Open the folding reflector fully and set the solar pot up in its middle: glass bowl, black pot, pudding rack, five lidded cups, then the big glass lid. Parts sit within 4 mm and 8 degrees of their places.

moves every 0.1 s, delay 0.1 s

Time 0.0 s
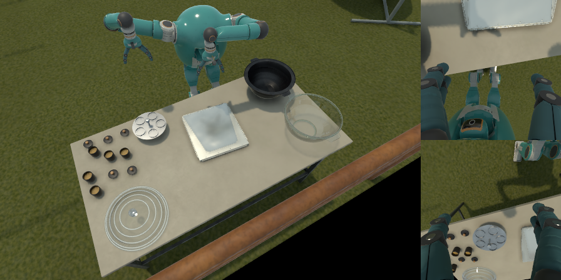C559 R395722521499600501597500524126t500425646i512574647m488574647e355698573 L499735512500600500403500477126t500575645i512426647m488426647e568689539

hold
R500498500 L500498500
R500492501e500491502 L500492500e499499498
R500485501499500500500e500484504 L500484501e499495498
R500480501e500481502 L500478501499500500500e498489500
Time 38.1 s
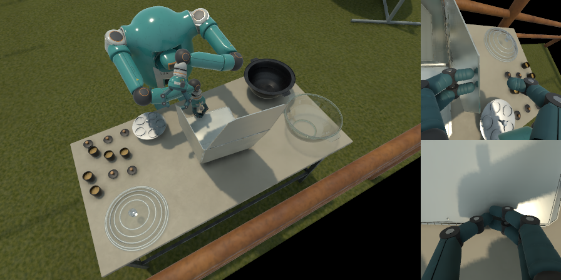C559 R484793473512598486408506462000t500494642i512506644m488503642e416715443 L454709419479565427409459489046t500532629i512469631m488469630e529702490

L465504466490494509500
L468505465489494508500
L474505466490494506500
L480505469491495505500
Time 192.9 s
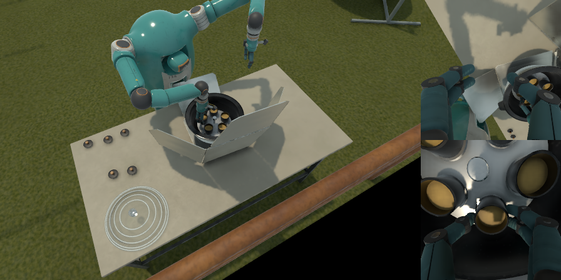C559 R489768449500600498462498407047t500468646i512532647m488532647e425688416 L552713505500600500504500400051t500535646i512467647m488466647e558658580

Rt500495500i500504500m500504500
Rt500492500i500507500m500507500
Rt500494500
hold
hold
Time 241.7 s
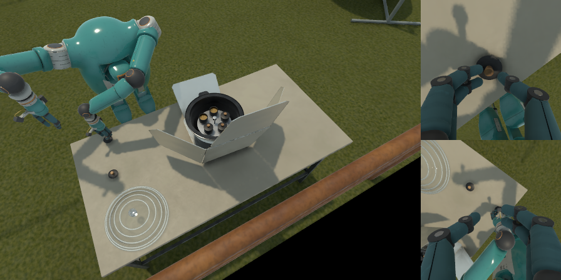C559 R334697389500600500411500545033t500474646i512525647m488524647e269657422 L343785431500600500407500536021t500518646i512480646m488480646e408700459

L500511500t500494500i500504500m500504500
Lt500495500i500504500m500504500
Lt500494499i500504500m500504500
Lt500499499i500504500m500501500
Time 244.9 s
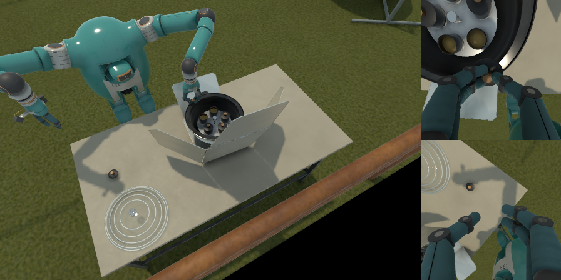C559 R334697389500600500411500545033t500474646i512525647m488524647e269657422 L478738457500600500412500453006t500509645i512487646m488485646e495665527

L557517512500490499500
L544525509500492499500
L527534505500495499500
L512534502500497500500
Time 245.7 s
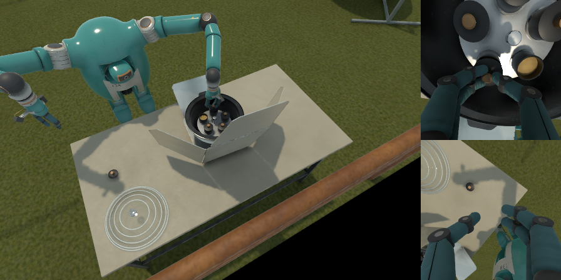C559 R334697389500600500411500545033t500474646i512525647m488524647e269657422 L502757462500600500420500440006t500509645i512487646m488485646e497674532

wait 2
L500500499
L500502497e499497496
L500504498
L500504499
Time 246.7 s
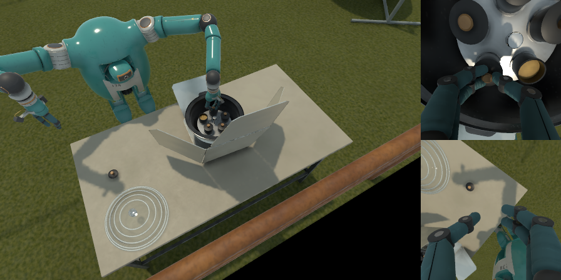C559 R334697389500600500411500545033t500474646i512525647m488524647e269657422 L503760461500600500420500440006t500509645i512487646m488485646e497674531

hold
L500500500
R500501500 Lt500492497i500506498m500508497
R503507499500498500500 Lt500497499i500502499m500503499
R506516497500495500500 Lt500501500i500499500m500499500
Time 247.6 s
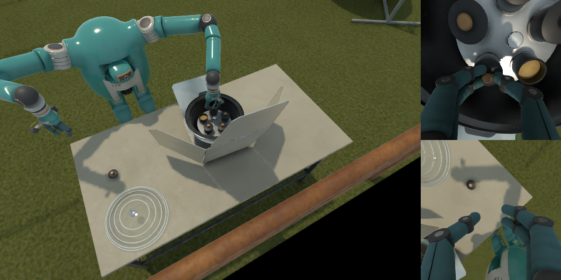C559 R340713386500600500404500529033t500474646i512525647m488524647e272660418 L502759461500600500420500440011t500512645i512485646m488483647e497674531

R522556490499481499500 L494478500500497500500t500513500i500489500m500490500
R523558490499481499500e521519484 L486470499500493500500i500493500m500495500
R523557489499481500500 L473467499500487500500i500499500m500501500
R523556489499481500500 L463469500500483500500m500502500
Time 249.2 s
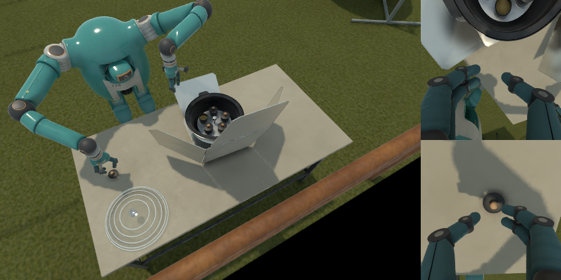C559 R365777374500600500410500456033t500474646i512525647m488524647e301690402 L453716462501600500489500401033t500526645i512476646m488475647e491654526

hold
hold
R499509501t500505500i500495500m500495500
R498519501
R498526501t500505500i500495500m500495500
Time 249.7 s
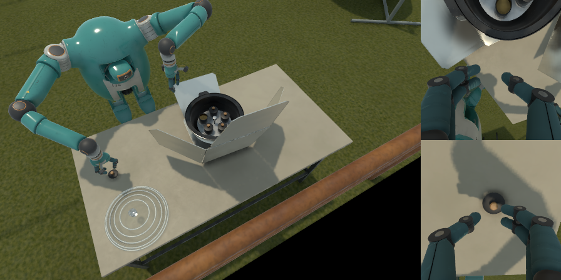C559 R364779375500600500410500456029t500476646i512523647m488522647e301691402 L453716462500600500489500401033t500526645i512476646m488475647e491654526

R499526500t500505500i500495500m500495500
R500522501t500505500i500495500m500495500
R499515500t500505500i500495500m500495500
R500507500t500505500i500495500m500495500
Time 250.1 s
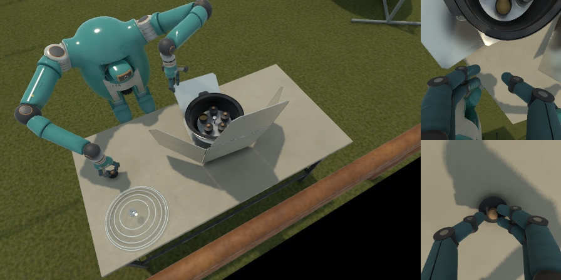C559 R364789375500600500410500456017t500483646i512517647m488517647e303697403 L453716462500600500489500401033t500526645i512476646m488475647e491654526

Rt500505500i500495500m500495500
Rt500505500i500495500m500495500
Rt500501500i500498500m500494500
Rt500504499i500497499m500497499
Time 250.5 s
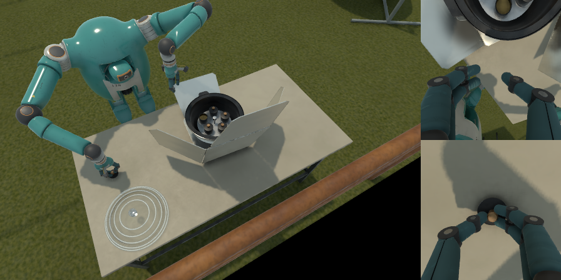C559 R364790375500600500410500456009t500486646i512513647m488512648e303698403 L453716462500600500489500401033t500526645i512476646m488475647e491654526

Rt500508496i500494497m500494497
R500499500t500510495i500493497
R500494500
R500487502t500510496i500492497m500493497
R501476510500499500500m500492497
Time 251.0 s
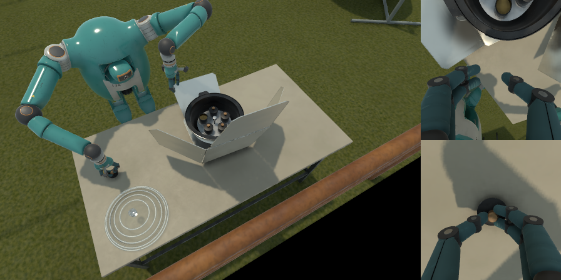C559 R364789375500600500410500456007t500488645i512512647m488511647e303697403 L453716462500600500489500401033t500526645i512476646m488475647e491654526

R502468519500497500500
R504462529500495500500
R505460538500494500500t500510496i500491497
R505459541501494500500t500511496m500491497
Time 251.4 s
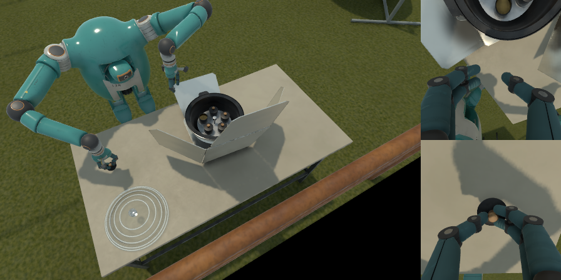C559 R365776383500600500412500453007t500488645i512512646m488511647e298689403 L453716462500600500489500401033t500526645i512476646m488475647e491654526

R505458542501494501500t500512495i500490496m500490496e496475502
R505459542501494501500i500489496e499475502
R505460541501494500500
R505464536501494500500
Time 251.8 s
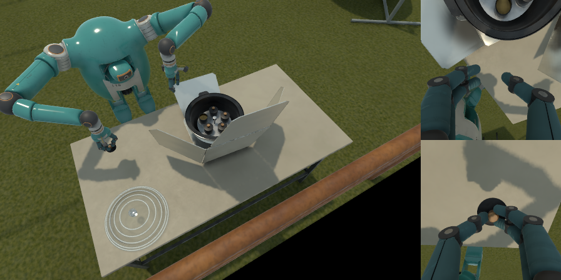C559 R368756403500600500417500444006t500488645i512512647m488511647e296677404 L453716462500600500489500401033t500526645i512476646m488475647e491654526

R504469530500495501500
R503479522500497501500
R502488513501498500500
R501494506
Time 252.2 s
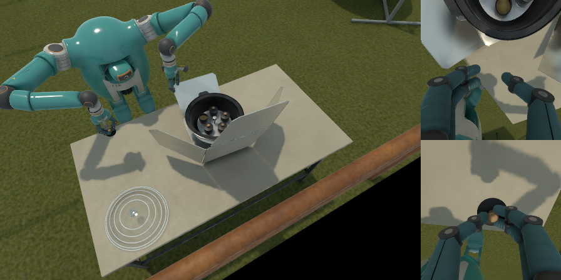C559 R370744414500600499421499439006t500488645i512512647m488511647e297672404 L453716462500600500489500401033t500526645i512476646m488475647e491654526

R500498501
hold
hold
hold
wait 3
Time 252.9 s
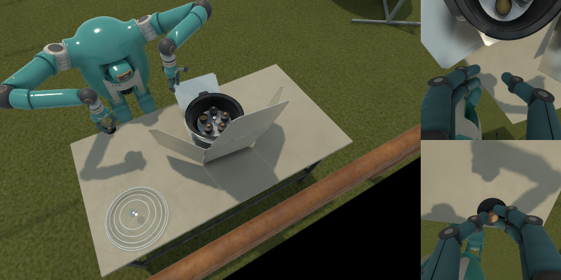C559 R370743415500600500421500438006t500488645i512512647m488511647e297671404 L453716462500600500489500401033t500526645i512476646m488475647e491654526

hold
B501501503
B503504511
R500501500 B505509524
B508513536
B511517547
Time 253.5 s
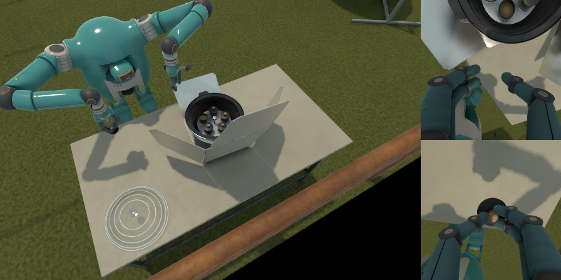C559 R378743416500600500425501434006t500488645i512512647m488511647e309672400 L458716466501600500494500400033t500526645i512476646m488475647e494654535

B513521556
L501500499 B514524564
B515526570
B516528575
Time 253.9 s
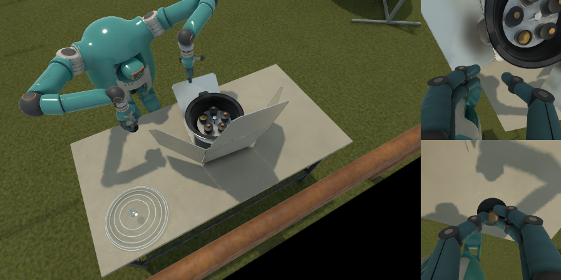C559 R403743419500600500435500424006t500488645i512512647m488511647e334672394 L475716481500600500509500400033t500526645i512476646m488475647e499654552

B516528575
B516528575
B515526571
B515525567
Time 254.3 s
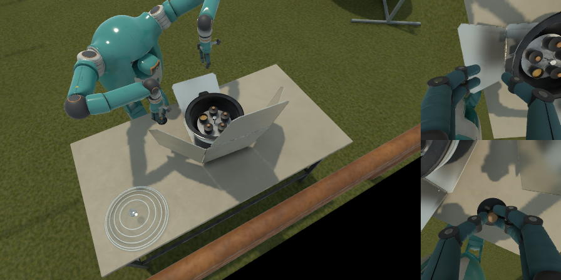C559 R440743432500600500455500411006t500488645i512512647m488511647e378672392 L495716509500600500531500405033t500526645i512476646m488475647e503654583

B513522560
B511519552
B509515541
B507511530
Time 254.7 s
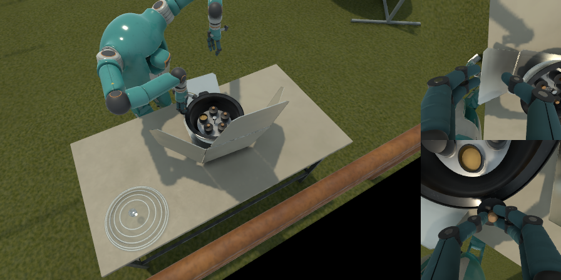C559 R466743449500600500472500404006t500488645i512512647m488511647e413672397 L507716535500600500549500413033t500526645i512476646m488475647e500654609

L499499499500500500500 B504506517
hold
hold
hold
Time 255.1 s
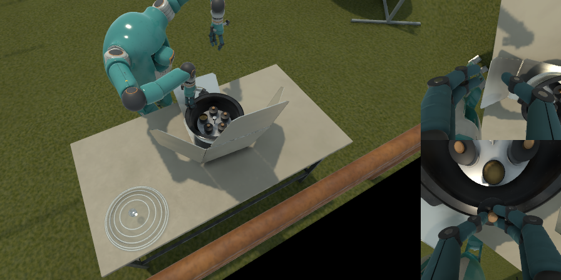C559 R474743455500600500478500402006t500488645i512512647m488511647e424672400 L509716543500600500554500416033t500526645i512476646m488475647e498654617

hold
hold
R508501498
R517503494
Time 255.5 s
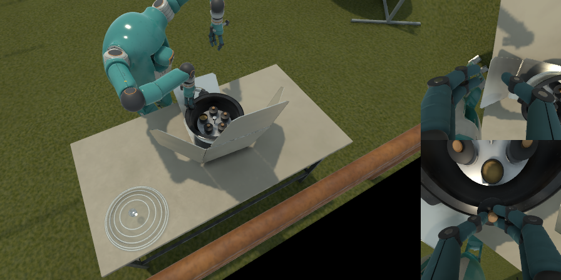C559 R473743455500600500478500402006t500488645i512512647m488511647e424672400 L509716543500600500554500416033t500526645i512476646m488475647e498654617

R525507492
R530510492
R529516493
R524520495
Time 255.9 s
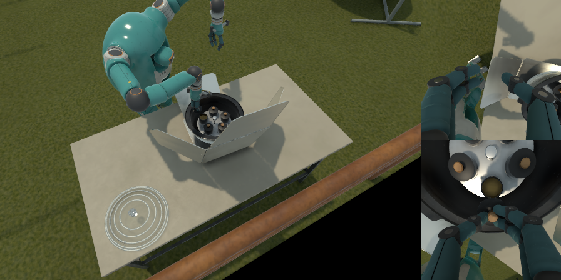C559 R483746451499600500478500402006t500488645i512512647m488511647e429675402 L509716543500600500554500416033t500526645i512476646m488475647e498654617

R513519497
R505513499
R500507500
hold
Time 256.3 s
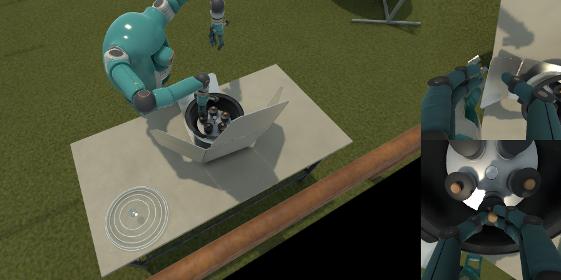C559 R490754450499600500478500402006t500488645i512512647m488511647e433679404 L509716543500600500554500416033t500526645i512476646m488475647e498654617

R500500500
hold
R500500500499500500500
R498502500497500499500
R497505501496500499500
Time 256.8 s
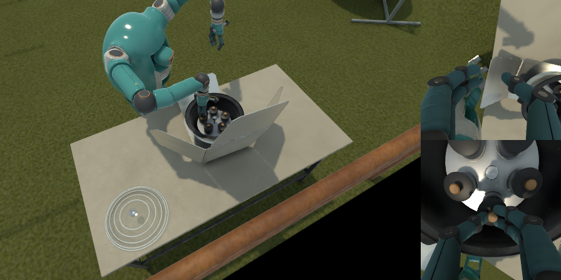C559 R490754450500600499478499402006t500488645i512512647m488511647e433680404 L509716543500600500554500416033t500526645i512476646m488475647e498654617

R498508501
R499510500
R500510499
R500508500
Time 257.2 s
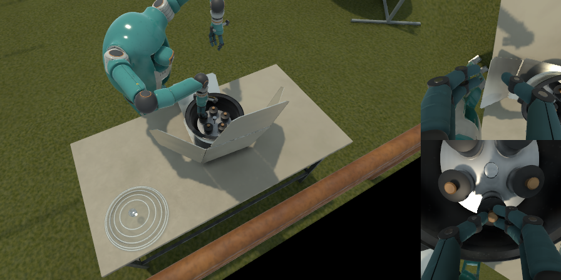C559 R489758450501600496478496403006t500488645i512512647m488511647e434681405 L509716543500600500554500416033t500526645i512476646m488475647e498654617

R500507500
R500506500
hold
hold
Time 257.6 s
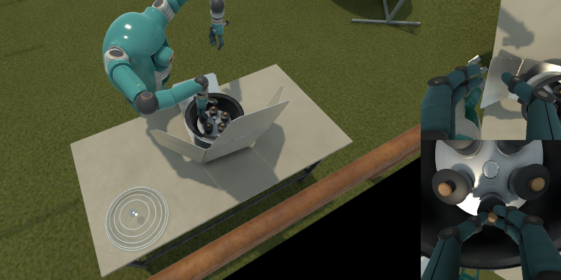C559 R489761450501600496478496403006t500488645i512512647m488511647e434683405 L509716543500600500554500416033t500526645i512476646m488475647e498654617

hold
Rt500506498i500494498m500495498
Rt500501500i500499500m500499500
Rt500498500i500501500m500502500
Rt500497500i500503500m500503500
R500501500t500496500i500504500m500504500
Rt500492500i500508500m500508500
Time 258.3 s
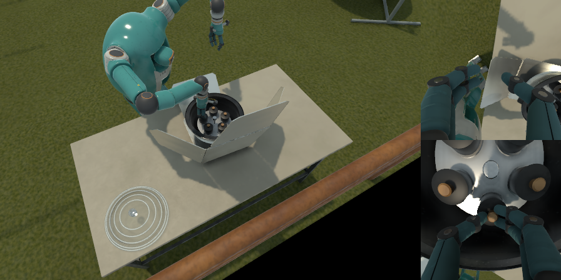C559 R489761450501600496478496403010t500486646i512513647m488513647e434683405 L509716543500600500554500416033t500526645i512476646m488475647e498654617

Rt500482500i500516500m500516500
Rt500474499i500520500m500521500
Rt500482500m500518500
Rt500492500m500511500
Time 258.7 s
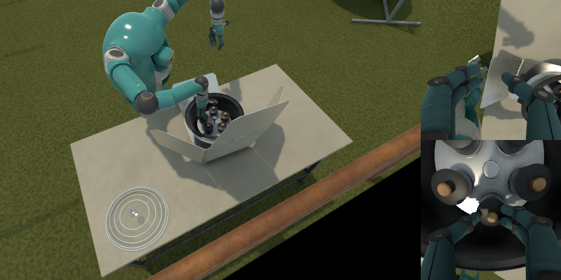C559 R489761450501600496478496403039t500470646i512527647m488526647e434683405 L509716543500600500554500416033t500526645i512476646m488475647e498654617

Rm500504499
Rm500501500
hold
hold
R500495500
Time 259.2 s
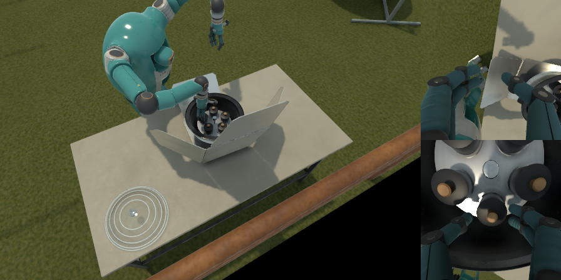C559 R489761450501600496478496403057t500462646i512536647m488537647e434683405 L509716543500600500554500416033t500526645i512476646m488475647e498654617

R499488500e499490500
R493478495499502500500
R481468488499504499500
R469463481500506499500
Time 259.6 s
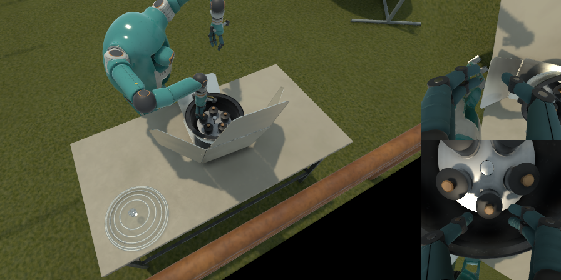C559 R487754448501600495476496403057t500462646i512536647m488537647e433679404 L509716543500600500554500416033t500526645i512476646m488475647e498654617

R460464475499508499500
R455466472499509499500
R454466472499509499500
R454466471499509499500
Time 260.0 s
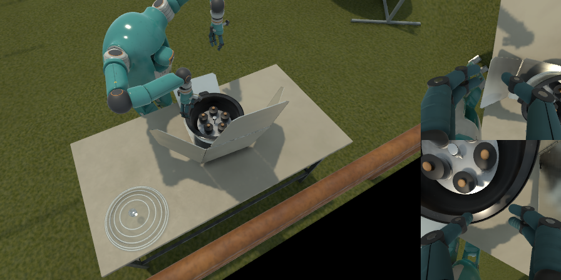C559 R469738437503600494464496407057t500462646i512536647m488537647e412669396 L509716543500600500554500416033t500526645i512476646m488475647e498654617

R454466471499509499500
R455466471499510499500
R455467471499510499500
R456469468498510499500
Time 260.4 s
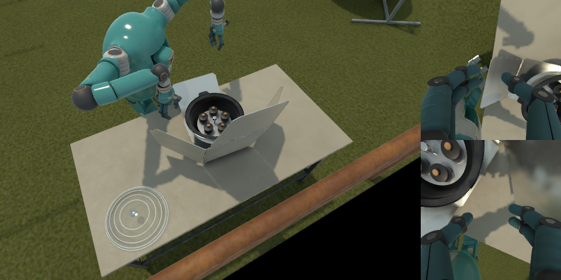C559 R446721423505600492449496414057t500462646i512536647m488537647e376661395 L509716543500600500554500416033t500526645i512476646m488475647e498654617

R457471464498510499500
R459475460499511499500
R461479455499511499500e450506520
R465486450498512499500e460508519
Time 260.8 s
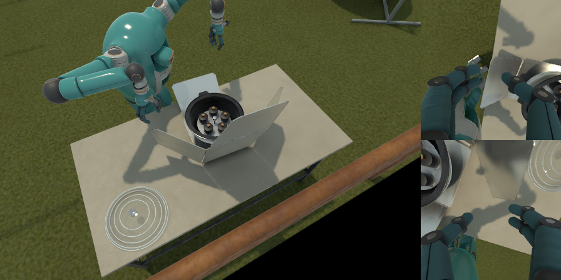C559 R427709406506599489436496423057t500462646i512536647m488537647e350662404 L509715543500600500554500416033t500526645i512476646m488475647e498654617

R470491445498512498500e469506517
R475498442498512498500e480503513
R480503441498512498500e488500508
R485510439498512499500e498500501
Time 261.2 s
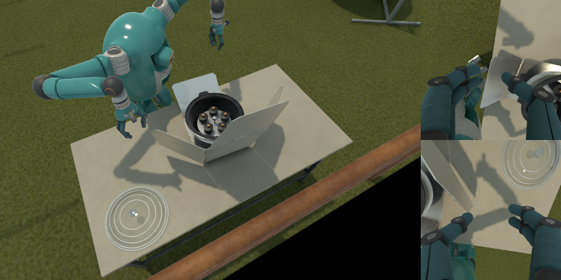C559 R416708385507599487424496435057t500462646i512536647m488537647e341663409 L509715543500600500554500416033t500526645i512476646m488475647e498654617

R490515438498512498500e505499496
R494519439498511498500e512499492
R497521440498510498500e518499489
R498523439498510498500e523500486
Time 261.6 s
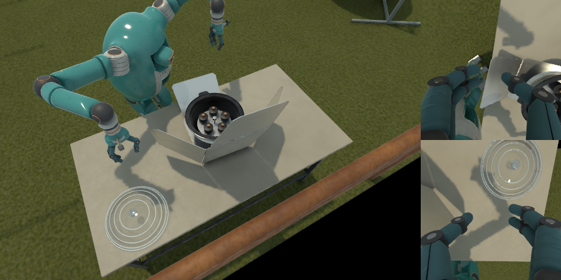C559 R411714358507598484414498449057t500462646i512536647m488537647e343663408 L509716543500600500554500416033t500526645i512476646m488475647e498654617

R499523439497511498500
R499527441497510498500
R499534445498509498500
R500542453498508498500
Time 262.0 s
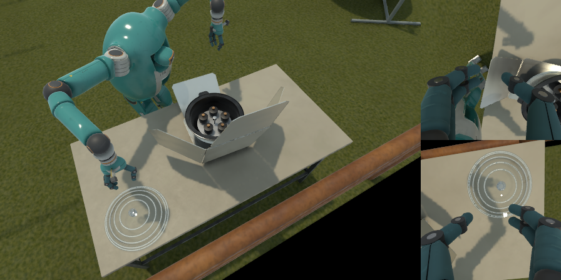C559 R409726332507598481407499463057t500462646i512536647m488537647e354663401 L509715543500600500554500416033t500526645i512476646m488475647e498654617

R501551463498507499500
R501556475499505500500
R502557486499503500500
R502548494
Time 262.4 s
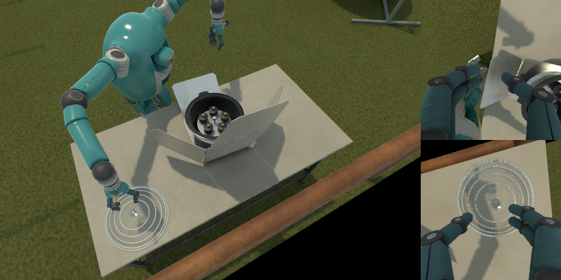C559 R408747318506598479404500471057t500462646i512536647m488537647e369668394 L509716543500600500554500416033t500526645i512476646m488475647e498654617

R501534499
R501518501
R501507501
hold
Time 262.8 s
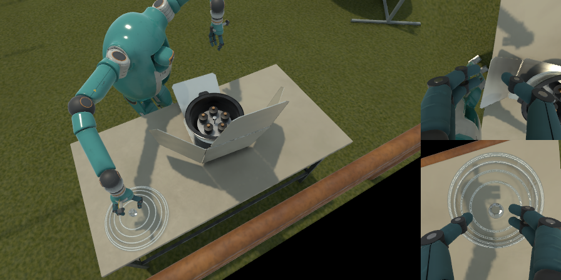C559 R408760317506597478404500472057t500462646i512536647m488537647e375673392 L509715543500600500554500416033t500526645i512476646m488475647e498654617

hold
hold
R497511500t500505500i500495500m500495500
R495522500
R495529500t500505500i500495500m500495500e509511497
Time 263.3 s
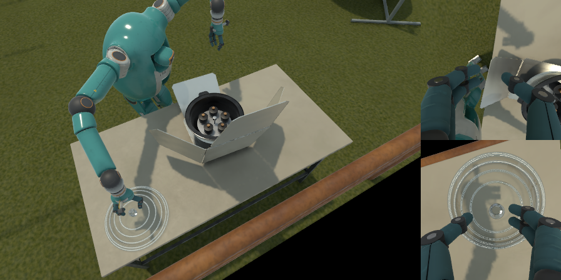C559 R408762317506597478404500472056t500463646i512536647m488536647e375674392 L509715543500600500554500416033t500526645i512476646m488475647e498654617

R497530500t500505500i500494500m500495500e512512497
R500525501t500505500i500494500m500495500
R500518501t500506500i500494500m500494500
R500508500t500506500i500494500m500494500
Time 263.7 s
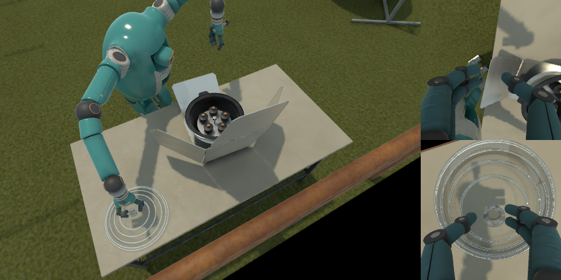C559 R406774317506597478404499471043t500469646i512529647m488530647e380679391 L509716543500600500554500416033t500526645i512476646m488475647e498654617

Rt500506500i500499500m500494500
Rt500506500m500494500
Rt500506500m500494500
Rt500506500m500494500
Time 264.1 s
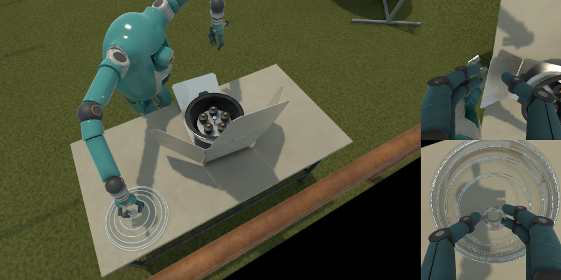C559 R406776317506597478404500471031t500476646i512526647m488523647e380681390 L509716543500600500554500416033t500526645i512476646m488475647e498654617

Rt500506500m500494500
Rt500506500m500499500
Rt500504498i500495498m500496498
Rt500511495i500489497m500489496
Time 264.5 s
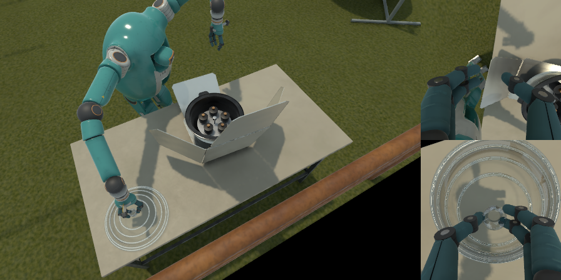C559 R407776318506597478404500471024t500482646i512526647m488520648e380681390 L509716543500600500554500416033t500526645i512476646m488475647e498654617

Rt500518491i500484495m500482493
Rt500516493i500487497m500485495
Rt500516493i500488497
hold
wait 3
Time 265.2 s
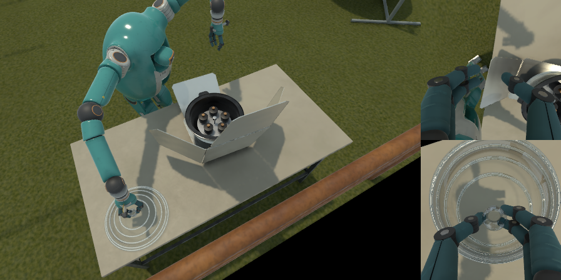C559 R406776317506598479404499471019t500484645i512522646m488517646e380681390 L509716543500600500554500416033t500526645i512476646m488475647e498654617

R499497500
R499496500
Rt500517493i500488497m500485495
Rt500519491i500486495m500484493
Rt500521490i500484495m500482493
Rt500522489i500483494m500481492
R500496500
R500495500
R500492501
R500488501
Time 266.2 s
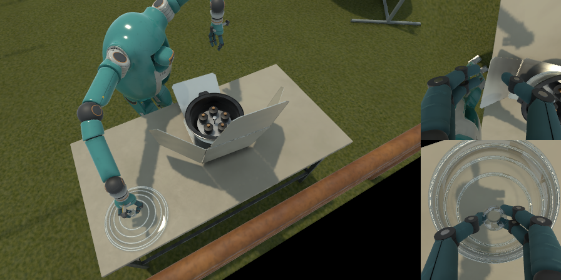C559 R406776317506598479404499471018t500484645i512522646m488517646e380681390 L509715543500600500554500416033t500526645i512476646m488475647e498654617

R500481501
R501472502
R502464502
R502460503
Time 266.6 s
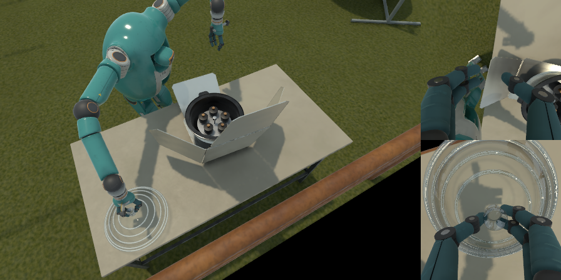C559 R407767317506597478404500472016t500486644i512522647m488516646e376675392 L509715542500600500554500416033t500526645i512476646m488475647e498654617

R505450507500498500500
R509439511500497500500
R514432514500497500500
R516433517501497501500t500519491i500482493
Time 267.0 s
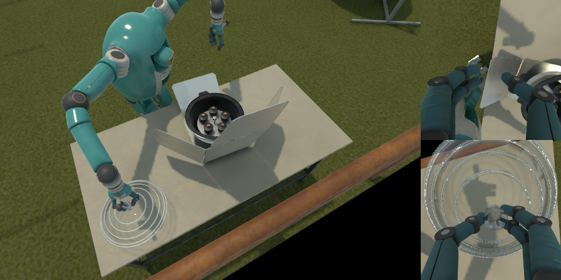C559 R409748320506598479405500470016t500486644i512522647m488516646e369668394 L509715542500600500554500416033t500526645i512476646m488475647e498654617

R517433517501496501500
R517434517501496500500
R517433518501496500500
R517434519501496501500
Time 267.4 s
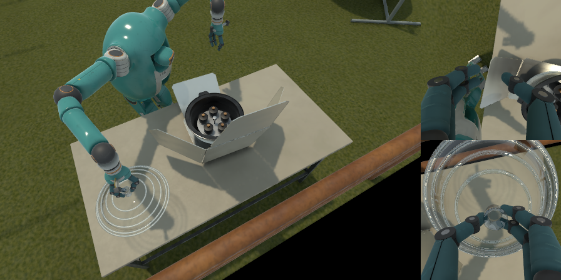C559 R416720327506598480406499466016t500486644i512522646m488516646e365664397 L509716543500600500554500416033t500526645i512476646m488475647e498654617

R518434518501496501500
R519435518500496501500
R519435518500496501500e529484500
R518436519501496500500
